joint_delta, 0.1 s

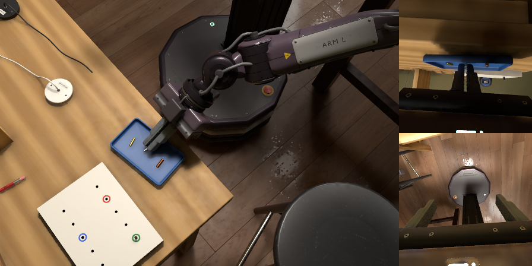R joints 152 7 -116 124 -38 42 -148, 307 24 309, 0 0 -100, 0 -100 0, 110. L joints -4 64 -42 107 15 -33 64, 508 329 24, 81 5 -59, -6 100 1, 4. Torso joints 787. Camera 631 600 791, -26 -28 -92, -82 57 6

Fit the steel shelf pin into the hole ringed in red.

L513522501521483479464496
